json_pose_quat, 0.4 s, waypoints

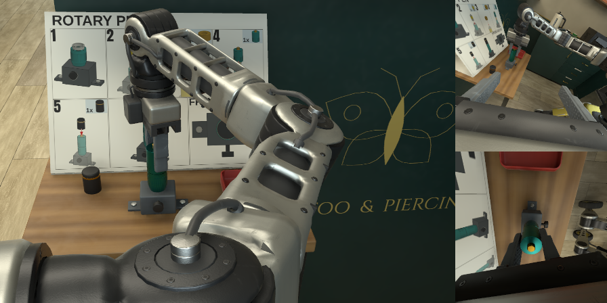R 552 -250 101, 0 0 -100, -98 -19 0, 32. L 471 105 276, -4 -94 -34, -98 -3 19, 110. Camera -119 -195 533, 82 -21 -53, -22 -97 5
{"right": {"position": [0.552, -0.250, 0.101], "rotation": [0.001, 0.773, -0.635, 0.000], "gripper": 0.032}, "left": {"position": [0.471, 0.105, 0.276], "rotation": [0.453, 0.624, -0.530, 0.352], "gripper": 0.110}}

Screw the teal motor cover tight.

{"right": {"position": [0.551, -0.250, 0.102], "rotation": [0.000, 0.457, -0.889, 0.000], "gripper": 0.043}, "left": {"position": [0.470, 0.105, 0.276], "rotation": [0.453, 0.624, -0.531, 0.352]}}
